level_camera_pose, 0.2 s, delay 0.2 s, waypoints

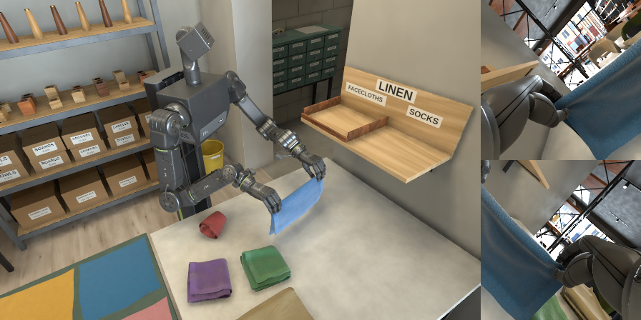R 68 741 724, 42 84 -33, 67 -54 -52, 5, tips 13 34 102, 18 51 105, 3 52 105, -11 48 102, -23 49 91. L 242 741 872, 33 85 -42, -52 53 67, 5, tips 13 -34 102, 17 -52 105, 4 -52 104, -10 -48 103, -23 -50 92. Base. Camera 907, -4 58 81, 100 8 0
R517685431542584467567446448005t500500500i500500500m500500500r500500500l500500500 L561685468533585458448553567005t500500500i500500500m500500500r500500500l500500500 B500500500

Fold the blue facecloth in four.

R517685431542584467566446448000t501506498i500494498m500498499r500499500l500502500 L561685468533585458448553567000t500496499i501505498m500501500r500499500
